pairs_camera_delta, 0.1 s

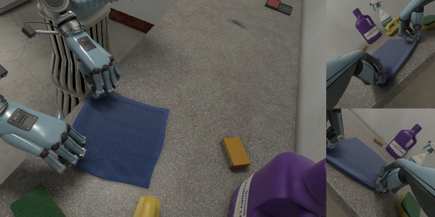R -227 98 511, -15 61 78, 97 24 0, 0, tips 16 81 126, 25 94 127, 6 96 127, -11 90 122, -28 93 106. L -192 -49 633, -21 68 71, -80 -54 28, 0, tips 15 -82 124, 24 -88 127, 6 -88 127, -11 -90 122, -28 -93 106. Camera 518, 15 -61 -78

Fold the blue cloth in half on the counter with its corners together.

R: position x=+12 y=-10 z=-16 rotation rx=-0.1 ry=-0.1 rz=+0.0 thumb thumb_x=+2 thumb_y=+17 thumb_z=-8 index index_x=-2 index_y=-10 index_z=-3 middle middle_x=+0 middle_y=-7 middle_z=-2 ring ring_x=+0 ring_y=+0 ring_z=+0 little little_x=+0 little_y=+1 little_z=+0 | L: position x=+13 y=-10 z=-17 rotation rx=-2.0 ry=-3.4 rz=-2.3 thumb thumb_x=+2 thumb_y=-10 thumb_z=-5 index index_x=-2 index_y=+8 index_z=-3 middle middle_x=+0 middle_y=+4 middle_z=-2 ring ring_x=+0 ring_y=-1 ring_z=+0 little little_x=+0 little_y=+0 little_z=+0
